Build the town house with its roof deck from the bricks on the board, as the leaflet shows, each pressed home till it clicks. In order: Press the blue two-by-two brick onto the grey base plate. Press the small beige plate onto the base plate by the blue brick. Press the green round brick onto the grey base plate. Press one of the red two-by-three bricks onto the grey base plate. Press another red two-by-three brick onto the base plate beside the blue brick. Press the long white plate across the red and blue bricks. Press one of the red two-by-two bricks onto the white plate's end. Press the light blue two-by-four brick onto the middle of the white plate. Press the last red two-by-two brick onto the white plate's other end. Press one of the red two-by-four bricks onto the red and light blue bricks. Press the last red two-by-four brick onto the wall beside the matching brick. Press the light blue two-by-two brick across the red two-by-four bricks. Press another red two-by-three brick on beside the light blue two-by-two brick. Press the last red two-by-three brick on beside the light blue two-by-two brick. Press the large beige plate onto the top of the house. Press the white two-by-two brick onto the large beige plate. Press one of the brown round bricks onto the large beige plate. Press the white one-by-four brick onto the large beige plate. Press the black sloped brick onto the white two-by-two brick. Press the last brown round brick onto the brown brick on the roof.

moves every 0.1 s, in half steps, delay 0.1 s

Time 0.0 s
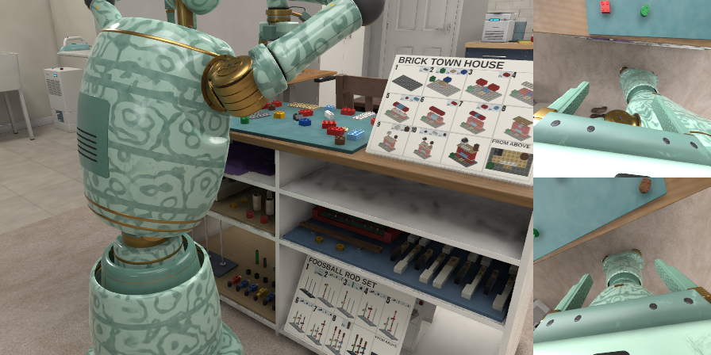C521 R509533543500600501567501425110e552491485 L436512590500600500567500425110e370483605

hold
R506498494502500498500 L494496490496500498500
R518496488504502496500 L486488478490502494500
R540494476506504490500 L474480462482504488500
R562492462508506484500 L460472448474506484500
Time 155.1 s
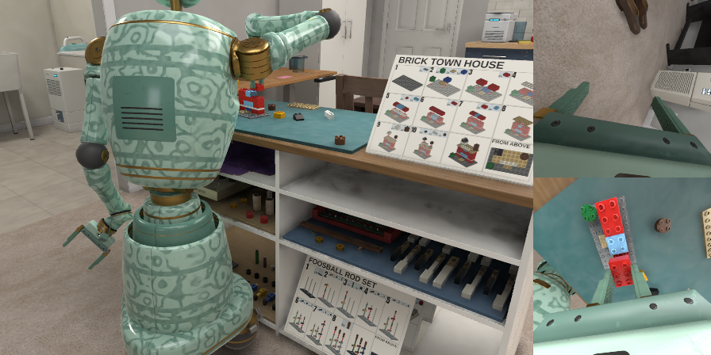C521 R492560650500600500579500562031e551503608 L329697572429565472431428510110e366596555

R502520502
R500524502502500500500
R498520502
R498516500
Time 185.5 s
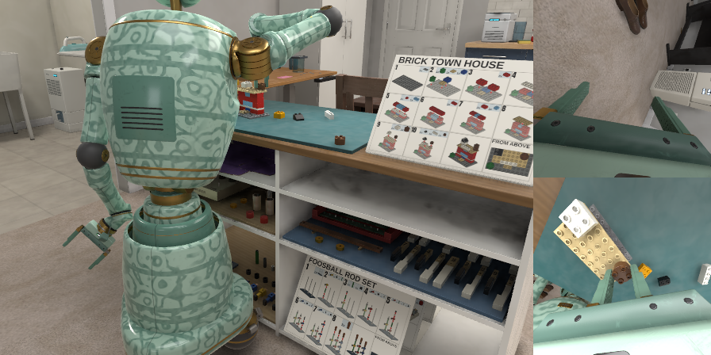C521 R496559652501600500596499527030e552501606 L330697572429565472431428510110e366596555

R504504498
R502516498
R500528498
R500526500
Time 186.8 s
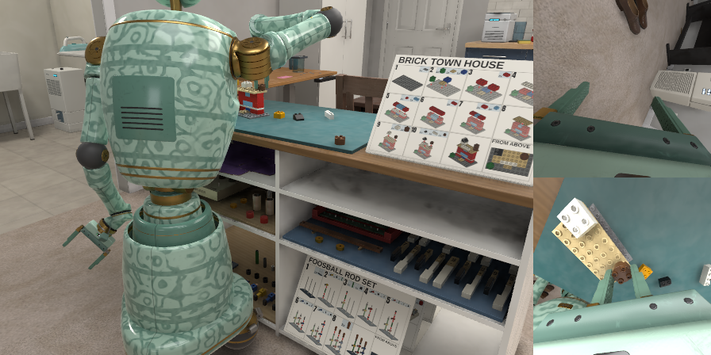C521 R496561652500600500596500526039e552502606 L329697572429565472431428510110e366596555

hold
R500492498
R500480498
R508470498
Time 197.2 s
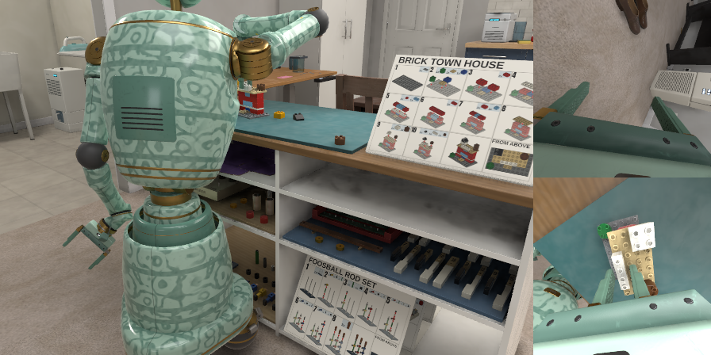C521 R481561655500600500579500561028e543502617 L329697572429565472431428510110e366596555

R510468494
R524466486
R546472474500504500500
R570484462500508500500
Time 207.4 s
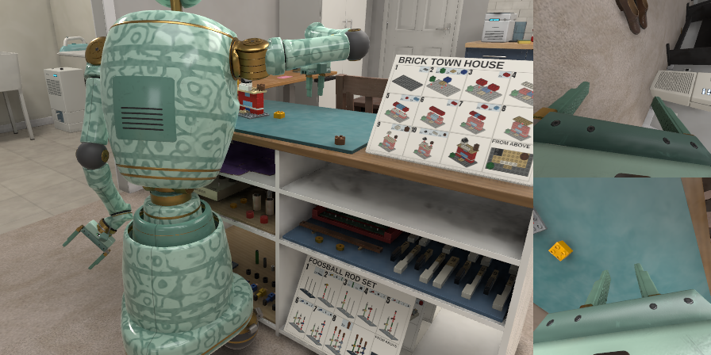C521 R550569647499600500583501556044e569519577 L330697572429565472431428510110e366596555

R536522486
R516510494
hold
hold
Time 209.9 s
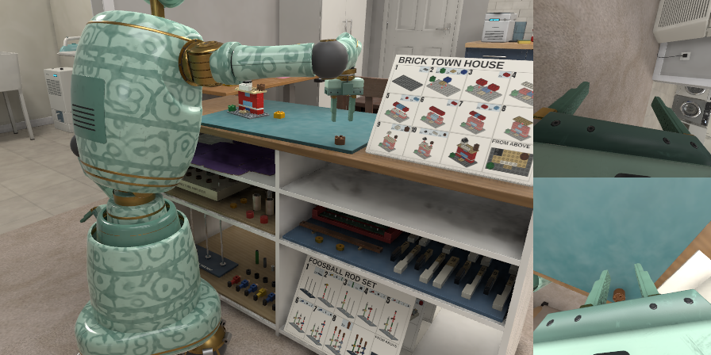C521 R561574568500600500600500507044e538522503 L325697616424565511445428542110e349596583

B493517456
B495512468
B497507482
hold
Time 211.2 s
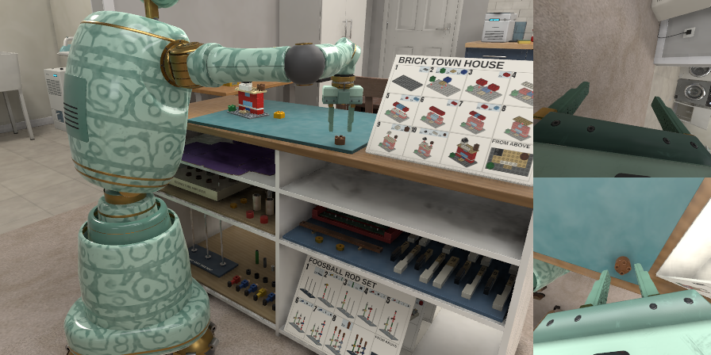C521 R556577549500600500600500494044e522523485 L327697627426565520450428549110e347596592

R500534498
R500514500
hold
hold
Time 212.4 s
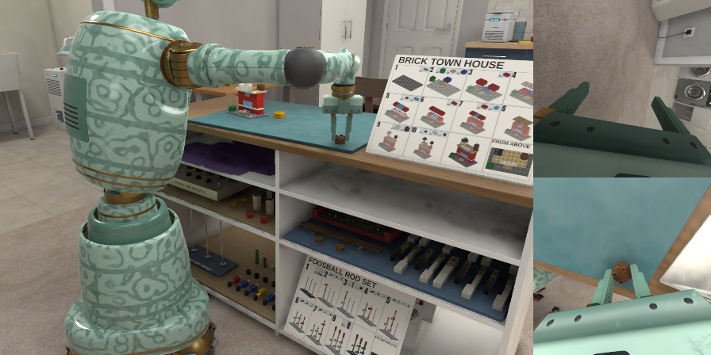C521 R557583549500600500600500494030e522524485 L327697627426565520450428549110e347596592

R486442524
R474446548
R462454568500498500500
R454460582500496500500
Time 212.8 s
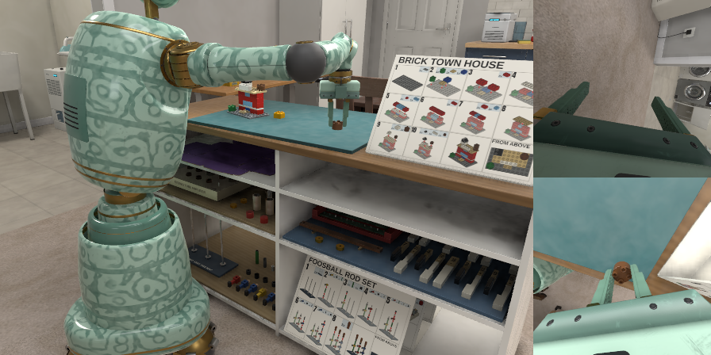C521 R554572554500600500600500494030e524521488 L327697627426565520450428549110e347596592

R450460590500494500500e524466568
R448462592500492500500e520462570
R448464592500492500500
R448468592500492500500
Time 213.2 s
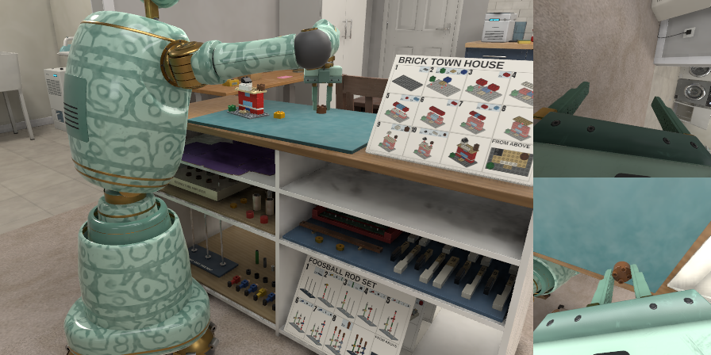C521 R543564572501600500600499498030e528514502 L327697627426564520450428549110e347596592

R448470594502490500500
R448470594502488500500
R446472592502488502500
R446474594502486500500
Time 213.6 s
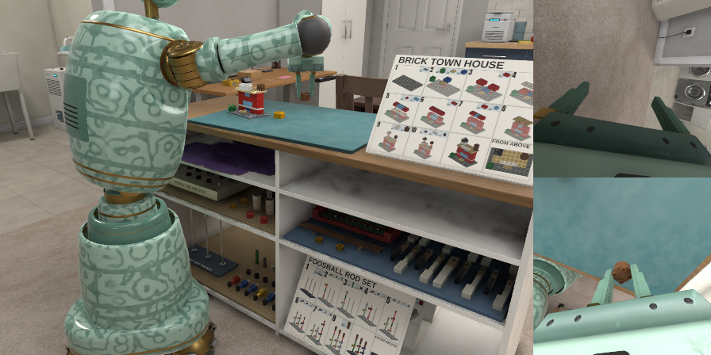C521 R531558592501600500600499506030e530508520 L328697627426565520450428549110e347596592

R448478594502486500500
R448480594500488500500
R446482596500488500500
R446484596502490500500
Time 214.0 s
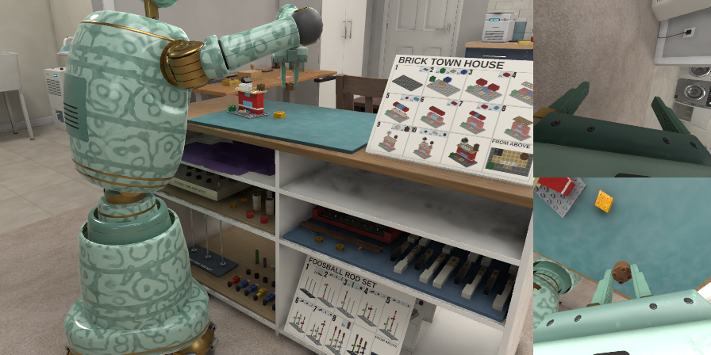C521 R519553612500600499599500515030e526503540 L327697627426565520450428549110e347596592

R446486596502490500500
R446488596502492498500
R448490596502492498500
R450494594
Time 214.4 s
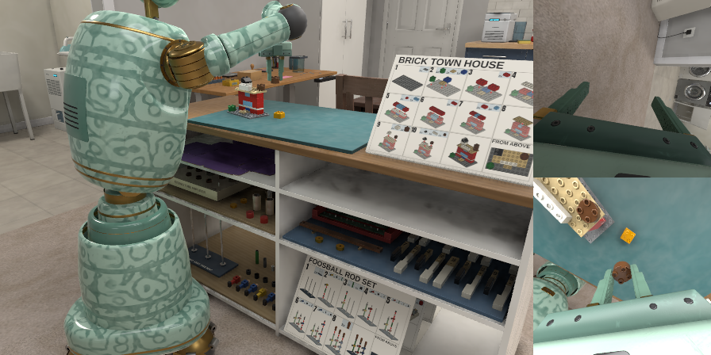C521 R507550632500600499598500522030e517501561 L327697627426565520450428549110e347596592

R454496586504496500500
R466498564
R478498538502498498500
R492500518
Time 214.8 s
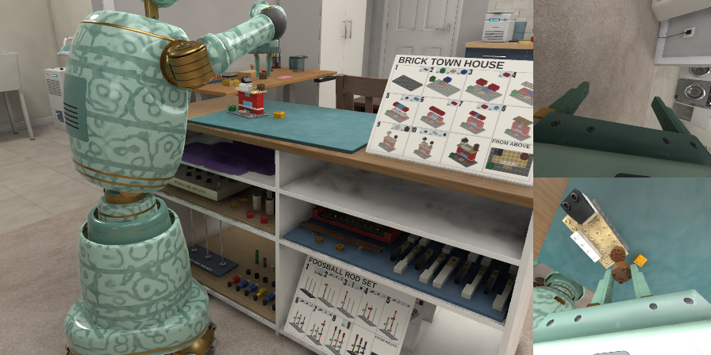C521 R498549648500600499597501525030e505502578 L327697627426565520450428549110e347596592

hold
hold
R500498498
R500500500
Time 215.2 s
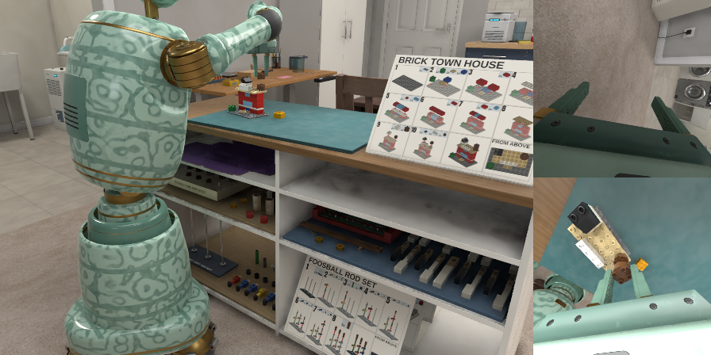C521 R496549652500600500597500526030e502503580 L327697627426565520450428549110e347596592

R498516500502500500500
R498530502
R500526500
R498516500
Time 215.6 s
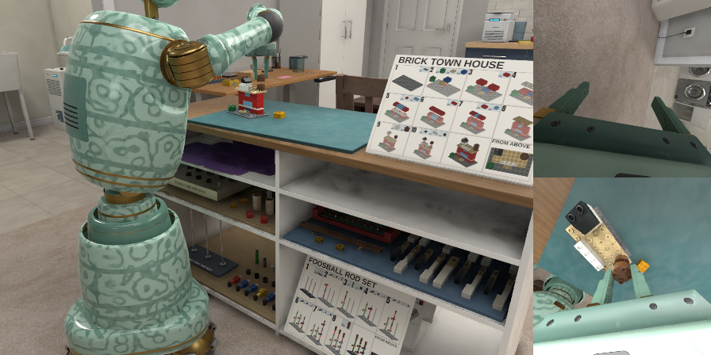C521 R496552652500600501597499526030e503505580 L327697627426565520450428549110e347596592

R496508498
R496502496
R498500500
R500502504
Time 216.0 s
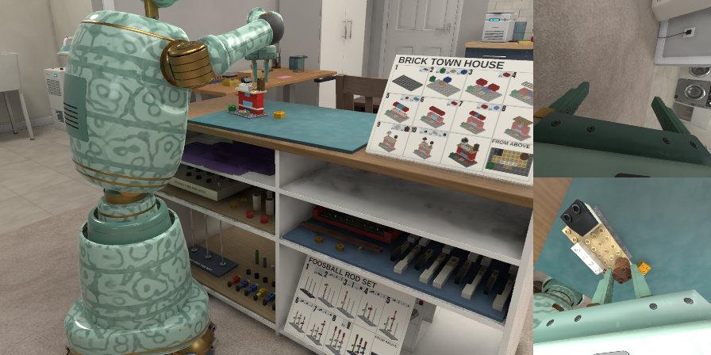C521 R496555652501600501597499526030e504506579 L327697627426565520450428549110e347596592

R502502502
R504504498
R502518498
R500532498
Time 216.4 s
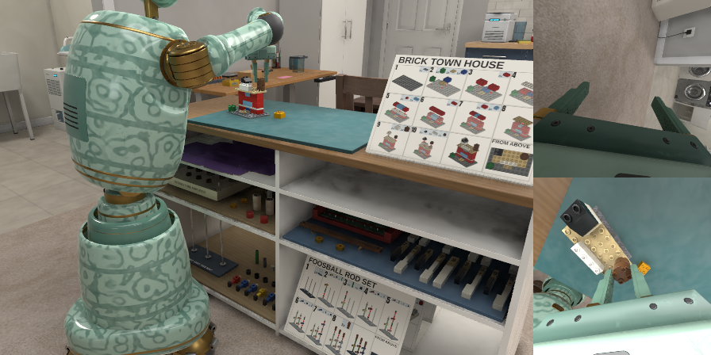C521 R496555652500600501597500526030e504506580 L327697627426565520450428549110e347596592

R500530500
R500528500
R500516500
R500504500
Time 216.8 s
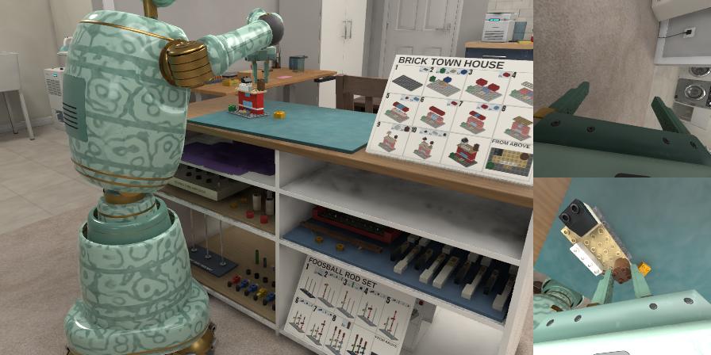C521 R496556652500600502597499526030e504507580 L327697627426565520450428549110e347596592

R500502500
hold
hold
R500502498500500500513
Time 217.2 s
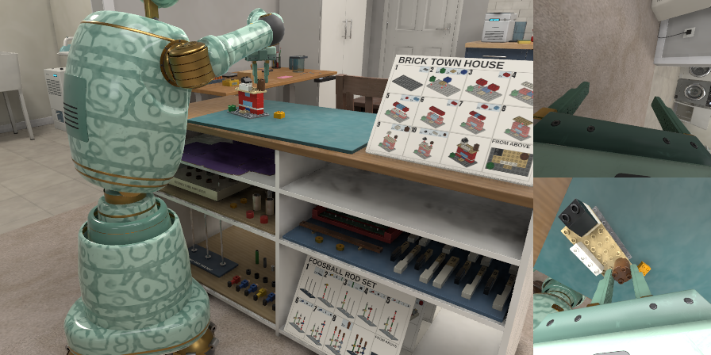C521 R496556652500600501597500526030e504507580 L327697627426565520450428549110e347596592

hold
hold
R498498500
R498492500
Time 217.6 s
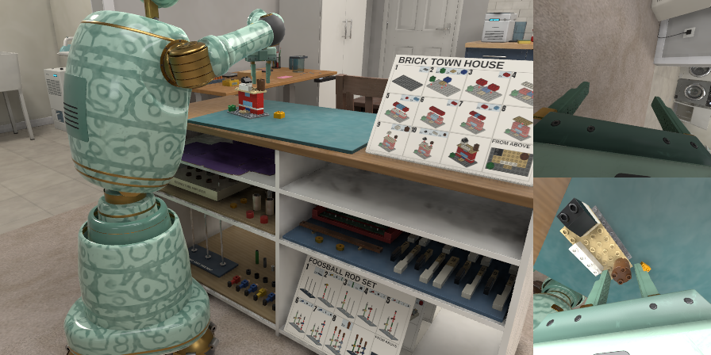C521 R496556652500600501597500526043e504507580 L327697627426565520450428549110e347596592

R498482500
R498466498
R496448496
R490444486
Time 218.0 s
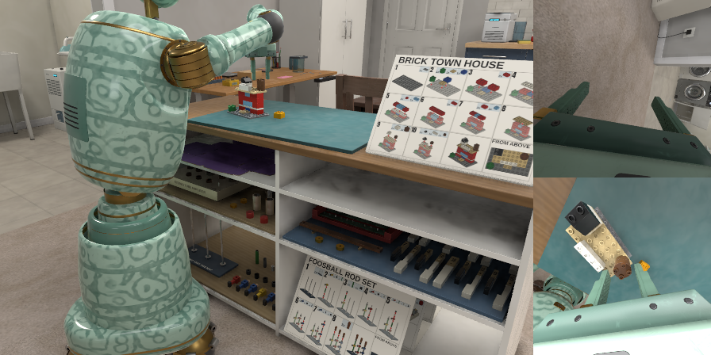C521 R495552652500600501597500526043e503505580 L327697627426565520450428549110e347596592

R478452470
R464462454
R452468438
R444470430
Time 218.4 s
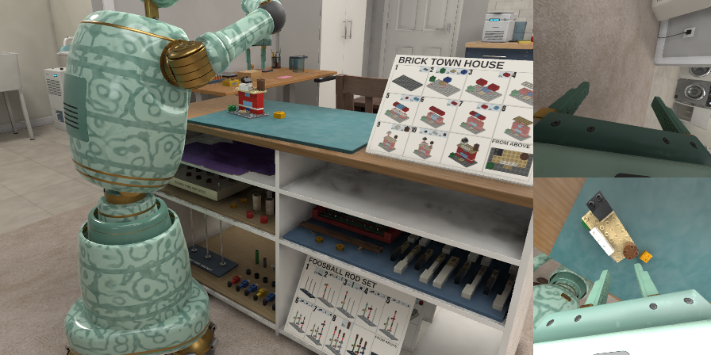C521 R491542646500600501597499526043e505498575 L327697627426565520450428549110e347596592

R446474432
R458478446
R472484462
R484492480
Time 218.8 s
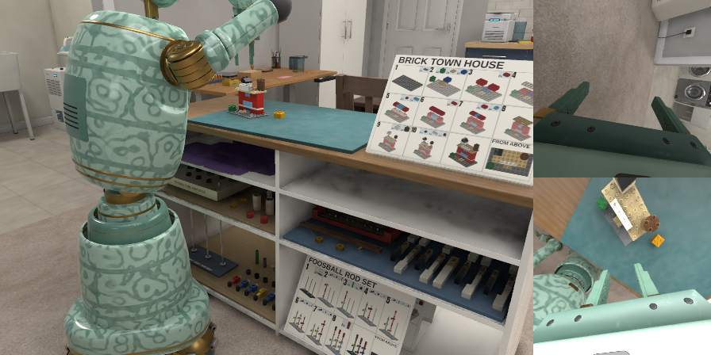C521 R480536632501600502597499526043e509490565 L327697627426565520450428549110e347596592

R492498492
hold
hold
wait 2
R498500498
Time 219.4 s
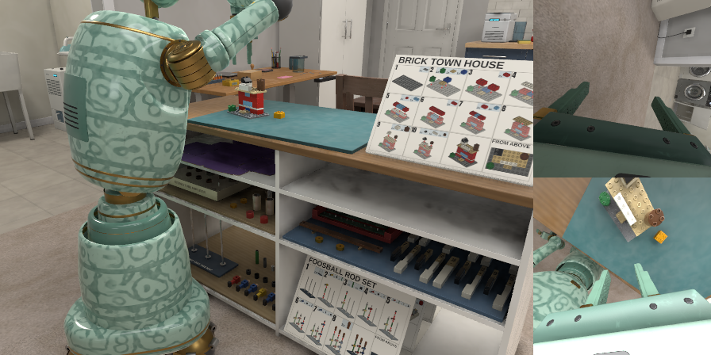C521 R479536630500600501597499526043e509488564 L327697627426565520450428549110e347596592

hold
R500498498
hold
hold
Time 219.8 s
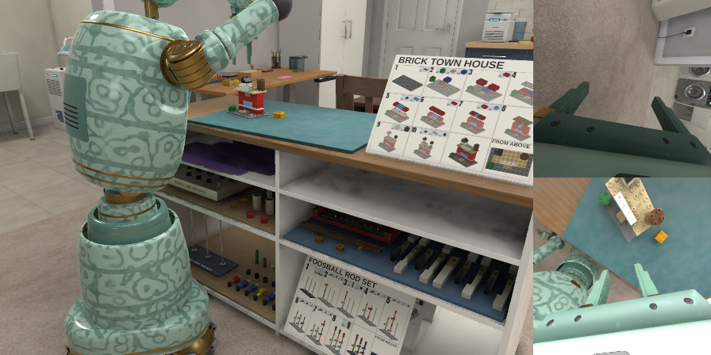C521 R479536630500600501597499526043e509488564 L327697627426565520450428549110e347596592

hold
hold
hold
hold
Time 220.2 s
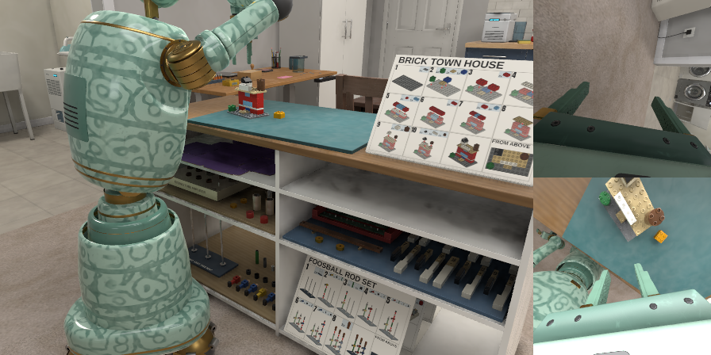C521 R479536630500600501597499526043e509488564 L327697627426565520450428549110e347596592

hold
hold
hold
hold
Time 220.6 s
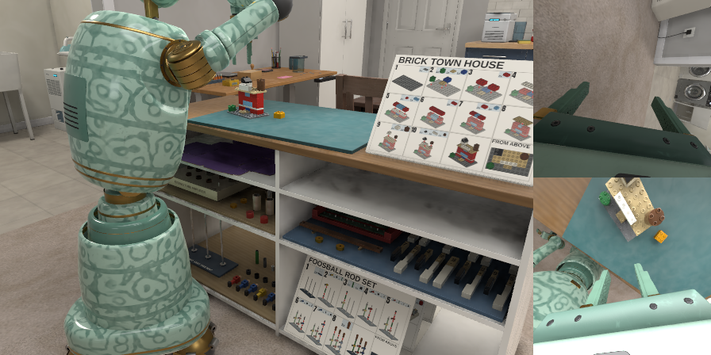C521 R479536630500600501597499526043e509488564 L327697627426565520450428549110e347596592

done
